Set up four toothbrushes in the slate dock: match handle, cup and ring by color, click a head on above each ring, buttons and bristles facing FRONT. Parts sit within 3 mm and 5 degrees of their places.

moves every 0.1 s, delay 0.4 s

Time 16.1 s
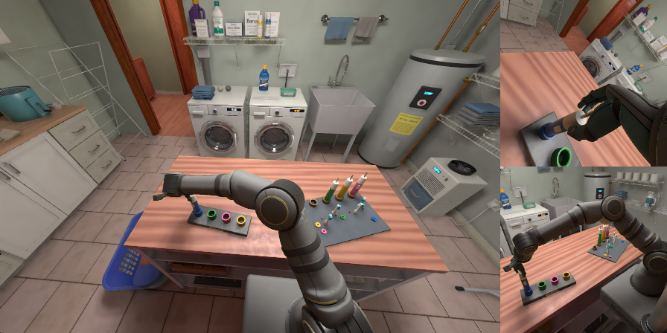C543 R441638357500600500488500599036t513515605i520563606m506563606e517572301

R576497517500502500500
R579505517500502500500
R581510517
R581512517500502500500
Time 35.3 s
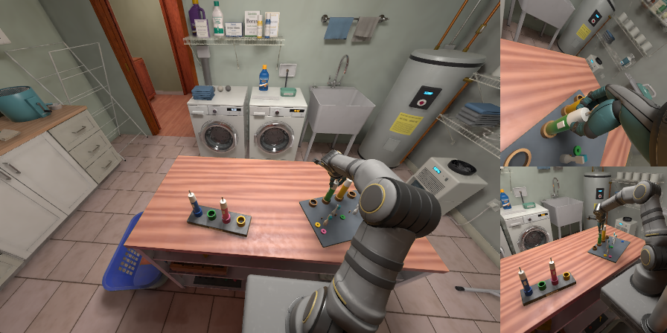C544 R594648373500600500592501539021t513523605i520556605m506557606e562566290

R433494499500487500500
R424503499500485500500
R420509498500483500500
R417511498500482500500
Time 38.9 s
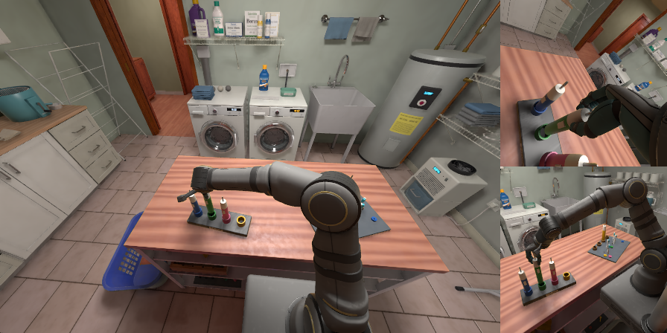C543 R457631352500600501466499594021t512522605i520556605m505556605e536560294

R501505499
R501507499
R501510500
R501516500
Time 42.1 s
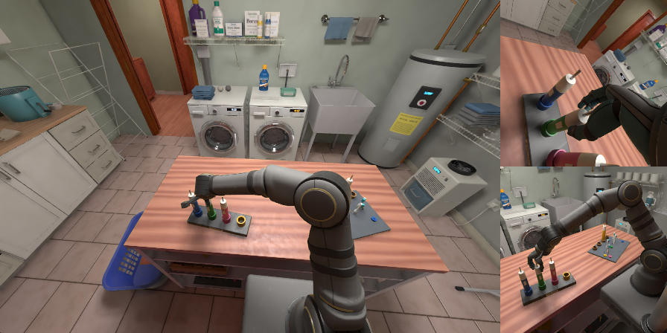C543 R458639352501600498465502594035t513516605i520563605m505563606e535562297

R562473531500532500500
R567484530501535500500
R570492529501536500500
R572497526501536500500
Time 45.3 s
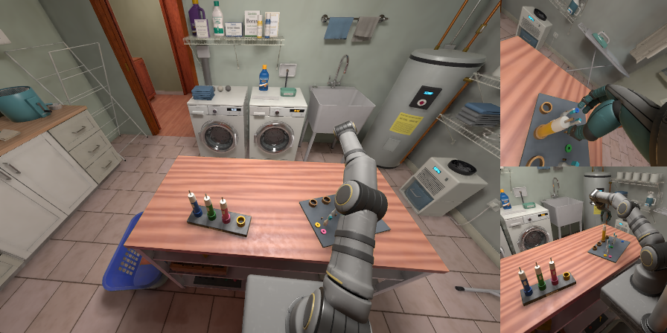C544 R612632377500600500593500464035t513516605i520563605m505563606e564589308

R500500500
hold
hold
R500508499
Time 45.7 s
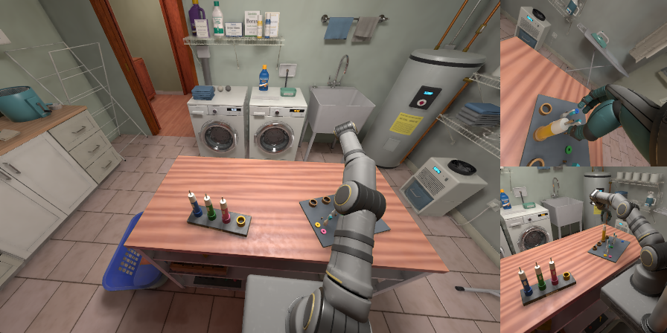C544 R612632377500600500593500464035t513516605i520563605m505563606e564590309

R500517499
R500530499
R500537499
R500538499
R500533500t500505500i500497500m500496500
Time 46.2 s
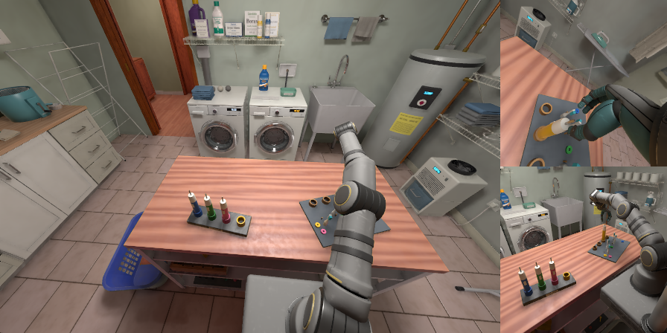C544 R612633377500600500593500464035t513516605i520563605m505563606e564590309

R500523500t500507500i500495500m500494500
Ri500495500m500494500
Rt500506500i500495500m500494500
R500502500t500505500i500495500m500494500
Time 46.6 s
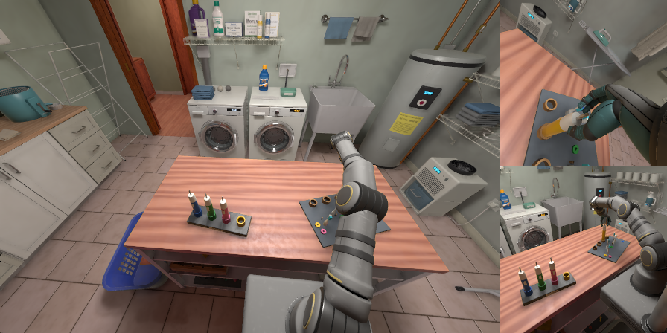C544 R612644377500600500593500464035t513516605i520563605m505563606e565590308

Rt500500499i500495500m500499499
R500501500t500504499i500499500m500498499
Rt500509498i500499499m500496498
hold
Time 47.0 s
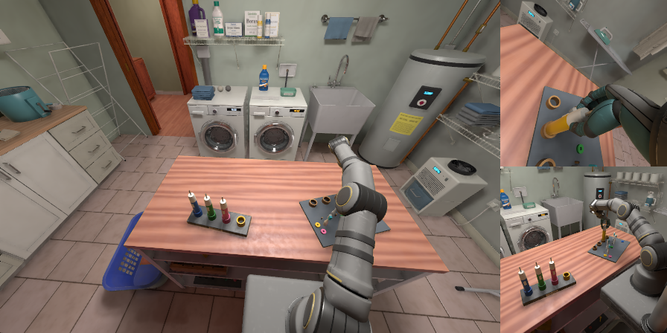C544 R612648377500600500593500464022t513522605i520557605m505556606e566591308

Ri499498499
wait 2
R500487500
R499475500500499500500
R495464499500493500500
R490462498500485500500
R482468496499474500500e499455470
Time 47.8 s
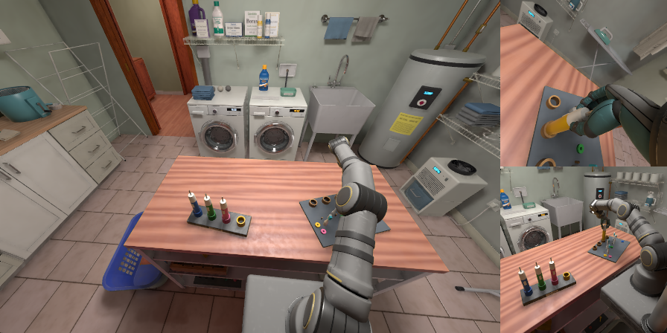C544 R612648377500600500593500464021t513523605i520556605m505556606e566591308

R475475495499465500500e498450462
R470484494500458500500e497450457
R467490493500454500500e494455455
R465495493500453500500e493461457
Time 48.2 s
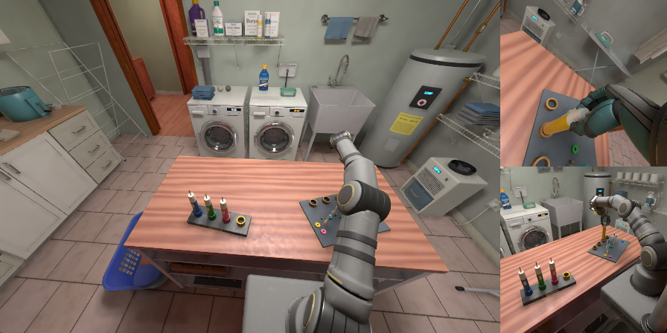C544 R611640377500600500595500469021t513523605i520556605m505556606e565586306

R463498492500453500500e493468459
R462501492500453500500
R462502491500453500500
R461502491500453500500
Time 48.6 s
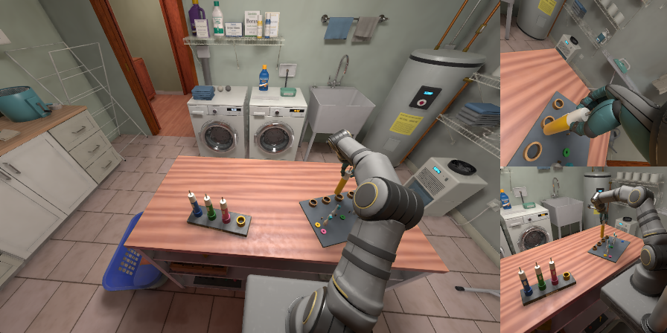C544 R603634375500600500600500509021t513523605i520556605m505556606e564571294

R460502491500453500500
R459502491500453500500
R458502490500453500500
R456502489500453501500e518499477
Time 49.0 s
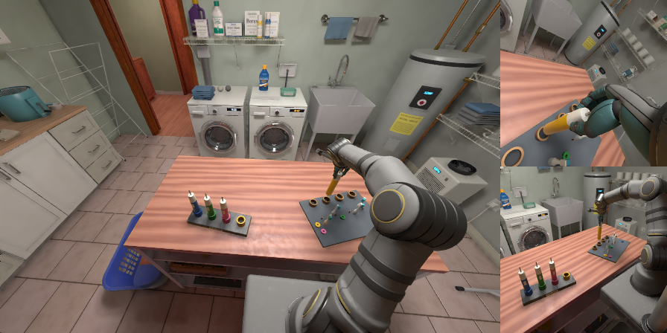C544 R592634373500600500583500556021t513523605i520556605m505556606e562562282

R454501488500454501500e528505478
R452499488500454501500
R450497487500454501500
R448494486500454501500
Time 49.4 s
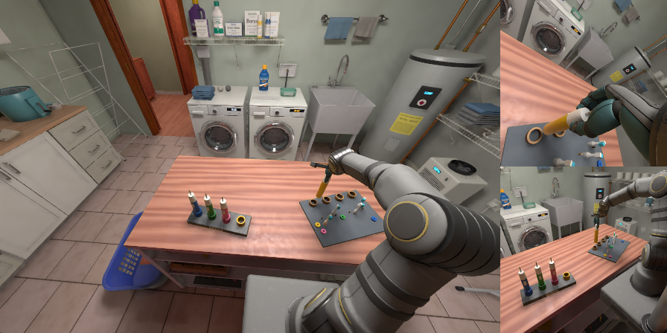C544 R579635370501600500546500589021t513523605i520556605m505556606e561558274

R447493484500455501500
R445493483501455501500
R444493482500456501500
R443493482500456501500
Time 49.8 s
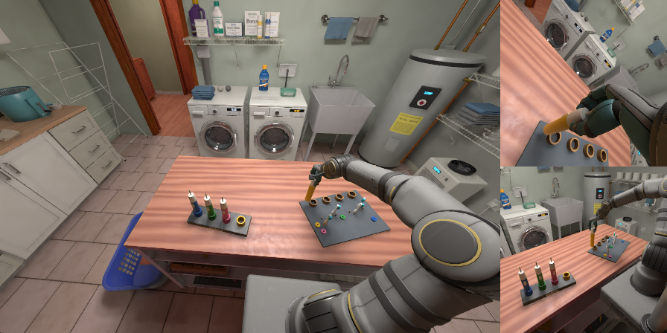C544 R565636366501600499499501600021t513523605i520556605m505556606e569560268

R442493481500456501500
R441493481500456501500
R441494480500456501500e513530533
R441494480499456501500
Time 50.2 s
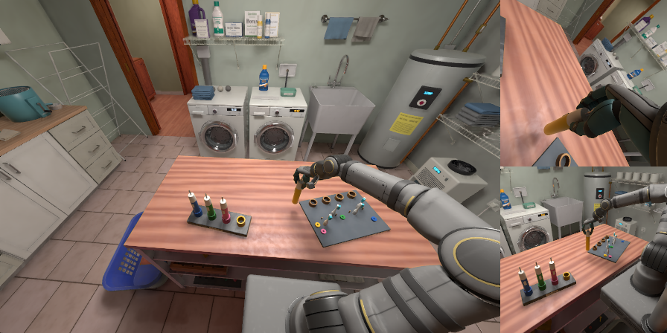C544 R548634362501600500454500589021t513523605i520556605m505556606e581567266

R442495480499456501500
R443496481499456500500
R443497481500456500500
R444498481500456500500
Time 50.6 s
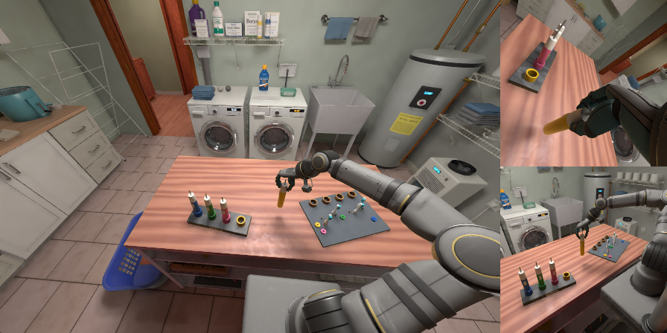C544 R530632356501600501419500558021t513523605i520556605m505556606e587575273

R445500481500455501500
R448502482500456501500
R451504483500459501500
R460506486500466500500
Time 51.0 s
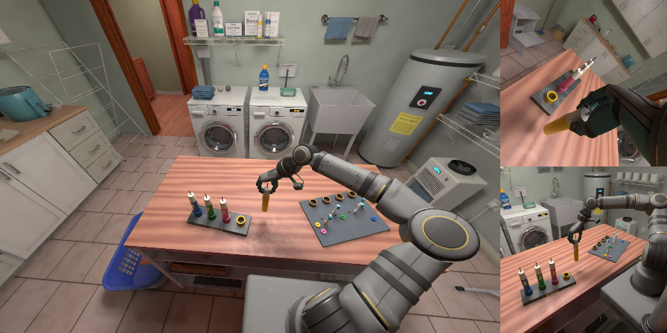C544 R512631350501600500401501515021t513523605i520556605m505556606e586583286

R470508489500474500500e471515527
R482507493500483500500
hold
hold
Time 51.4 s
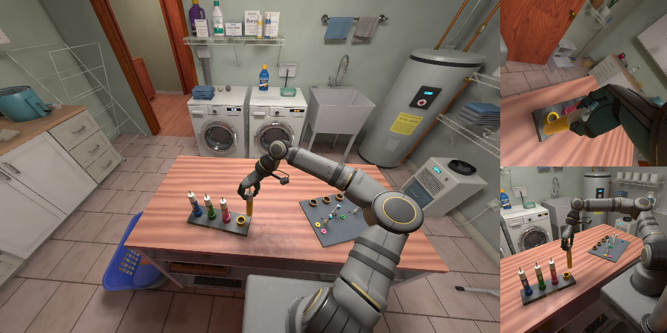C544 R496631344500600501405500469021t513523605i520556605m505556606e576588301

hold
R500499500
hold
R500499500500499500500
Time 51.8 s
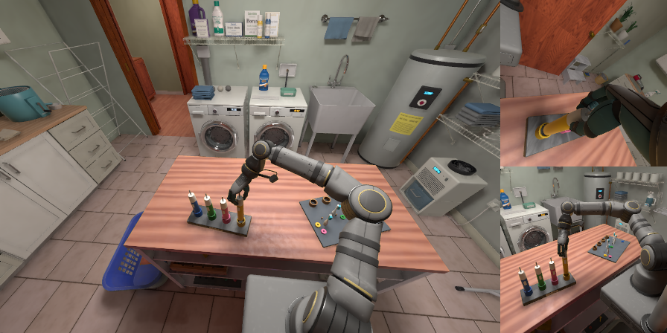C543 R491630344500600500415500448021t513523605i520556605m505556606e572589310

R501501500500493500500
R501504500500485499500
R501507500500481499500
R501510500500481499500
R501512500500486500500
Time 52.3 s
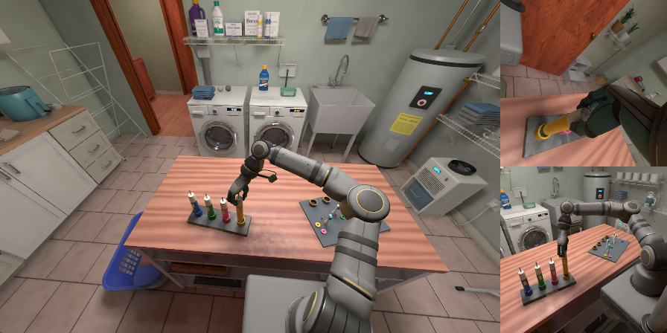C544 R488634341500600501415500447021t513523605i520556605m505556606e568592308

R501514500
R501516500
R501517500
R501518500
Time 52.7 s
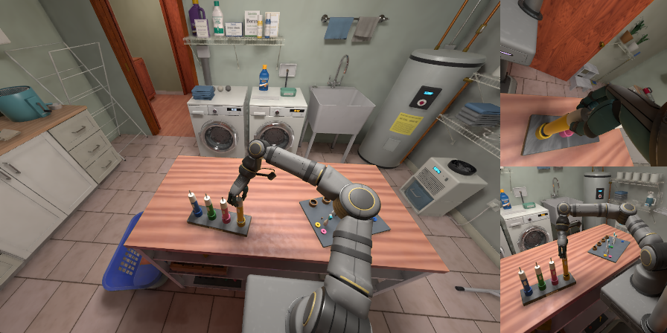C544 R488636341501600501425501434021t513523605i520556605m505556606e565594311

R501516500
R500512500
hold
hold
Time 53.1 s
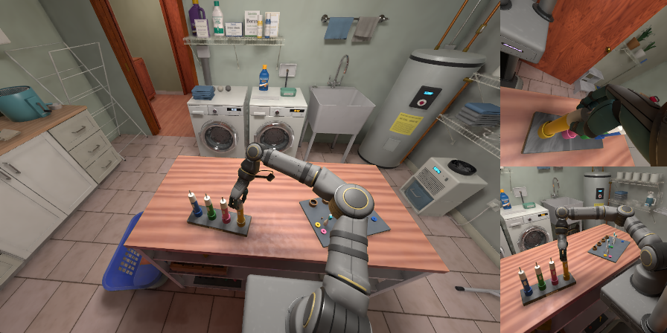C544 R488641342500600501430501429021t513523605i520556605m505556606e564597312

hold
hold
R501501500t500504499i500499500m500498500
Rt500501500i500501500m500500501
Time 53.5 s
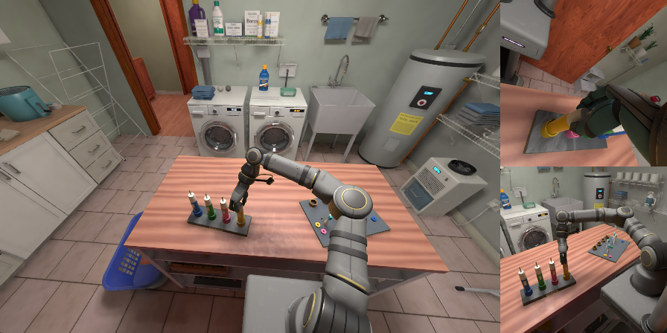C544 R488645342500600501430501429021t513523605i520556605m505556606e564598312

Rt500499500m500501500
Rt500498500i500502500m500502500
Rt500498500i500502500m500503499
Rt500497500i500503500m500503500
Rt500496500i500504500m500504500
Ri500502500
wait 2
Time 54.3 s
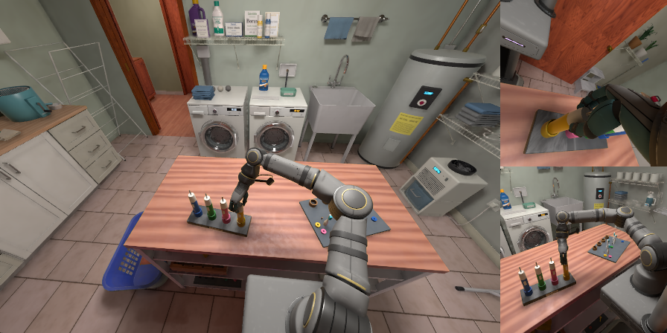C544 R488645342500600501430501429025t513520605i520558605m505558606e564598312

R501492500t500498499i500502500m500502499
R500478500500501500500
R502462499500504500500t500499500m500501500e501487495
R506450498500508500500
R513450497500514500500t500502500
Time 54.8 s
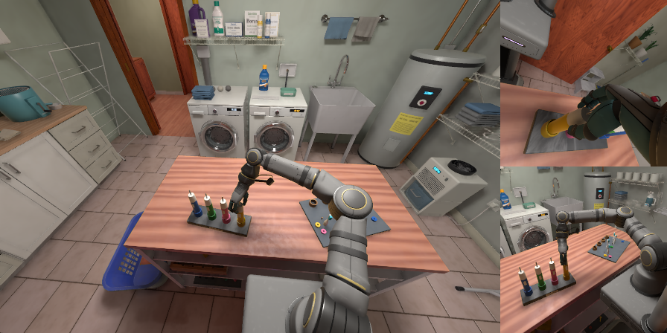C544 R488645342500600501430501429033t513517605i520561605m505562606e564598312

R522459496500521500500t500506499i500497500m500497499
R532475496499529500500t500502500i500499500m500499500
R544491498499535500500t500505500i500498500m500497500
R554503500499539500500t500499500m500499500
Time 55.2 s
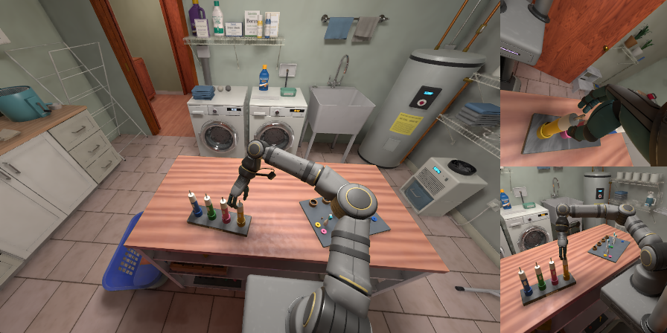C543 R492631344500600501426501432036t513515605i520563605m505563605e568592313

R562509503500541501500t500503500i500498500m500498500e552493444
R567512505500540501500t500498500i500499500m501500500e547496441
R571512508500539500500m501500500e540498441
R574512510500537500500i500501500m500501500e531498442
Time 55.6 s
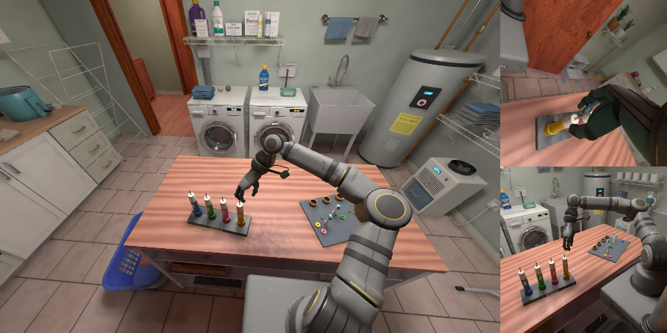C544 R498627341501600500410501457029t513520604i520561605m505561605e574588302

R575512511500536500500e524498445
R576511511500535500500m499500500e518498448
R576511511500535500500e513499453
R576512511499535500500
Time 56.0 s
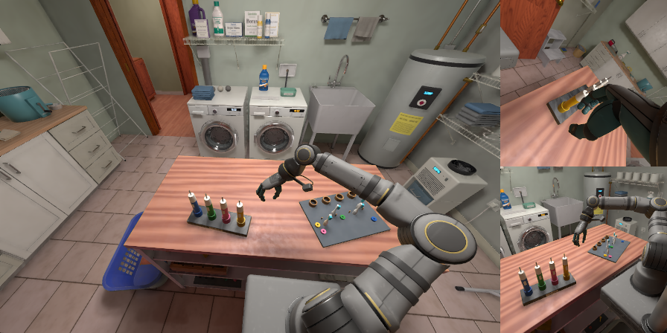C544 R518630342500600500400500498029t513519604i520560605m506560605e589587285

R576512511500534500500
R577513511500534499500
R576514511500534499500
R576515509500535500500
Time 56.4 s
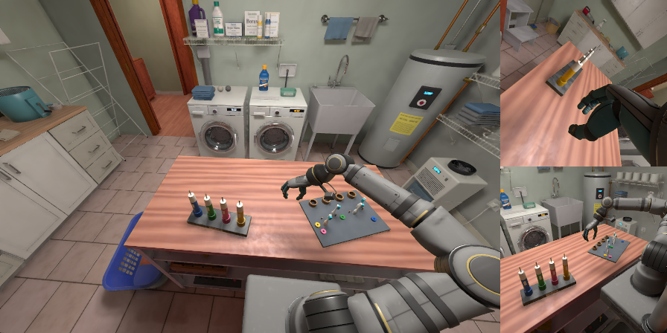C544 R541634346500600500406500535030t513518604i520561605m505561605e596586269

R575517508500536500500
R574520506500537500500
R572522504500537499500e496494487
R568526502500537499500
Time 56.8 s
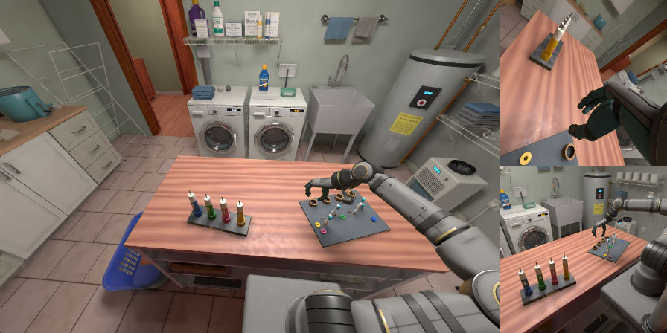C544 R564638349500600500425500566030t513518604i520561605m505561605e597585258

R565529500500537499500
R555530498500533499500
R543529497500527499500
R528523497500518499500
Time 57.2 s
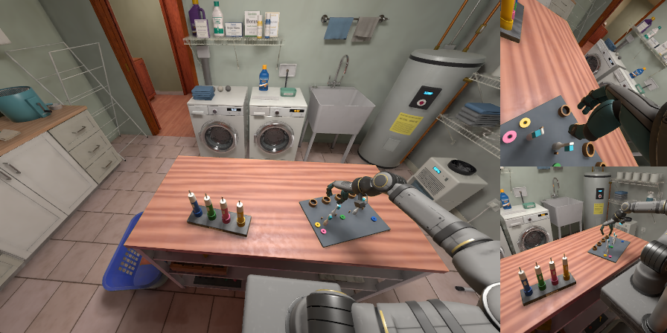C544 R587644351499600500456500590030t513518604i520561605m505561605e596584252

R516515499
hold
hold
R500501500500501500500
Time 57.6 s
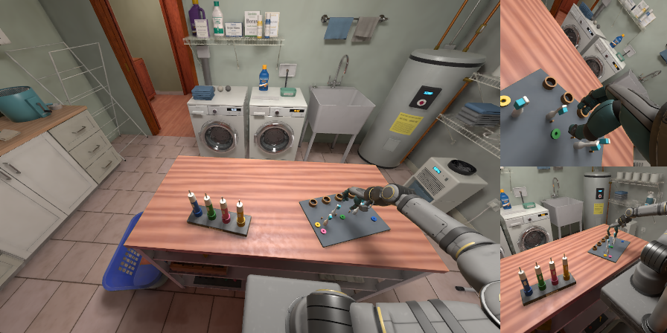C544 R603653350500600500488500599030t513518604i520561605m505561605e595581252

hold
hold
hold
R500507501
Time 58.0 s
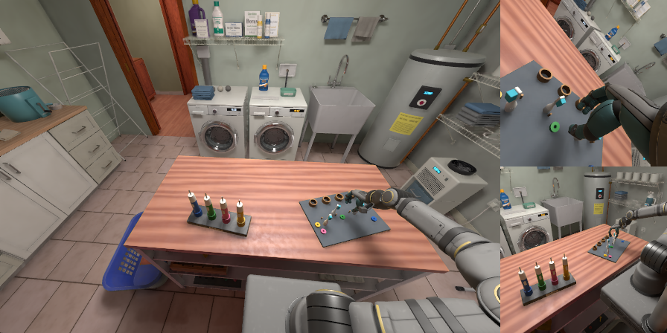C544 R606656350500600500494500600030t513518604i520561605m505561605e594581253

R500516501
R500528501
R500537501
R499543501
R500544501
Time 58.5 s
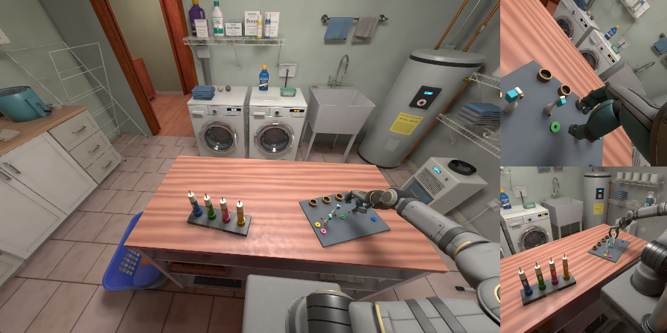C544 R606656350500600500495500600030t513518604i520561605m505561605e594581253

R499540500
R500532500t500502500i500498500m500497500
R500522500t500505500i500496500m500495500
Ri500496500
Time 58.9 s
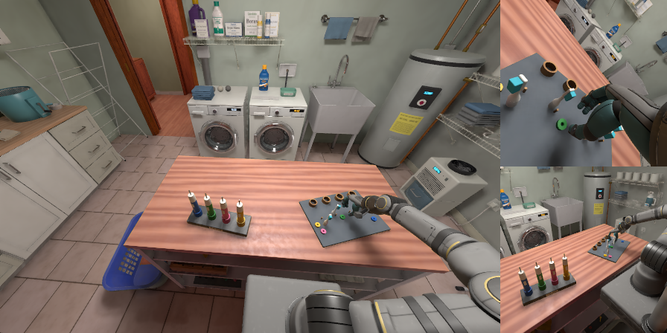C544 R606666350500600500495500600030t513518604i520561605m505561605e596584256

Rt500504500i500496500m500495500
Rt500504500i500496500m500495500
Ri500496500m500495500
Rt500504500i500495500m500495500
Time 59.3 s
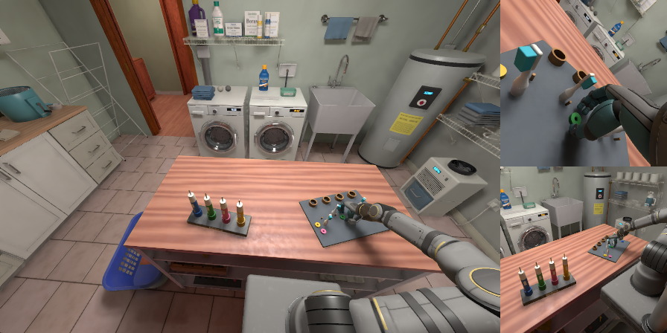C544 R606677350500600500495500600026t513520604i520559605m505558605e598588259

Rt500499500i500495500m500501500
Rt500503499i500500499m500499499
Rt500505499i500500499m500498499
hold
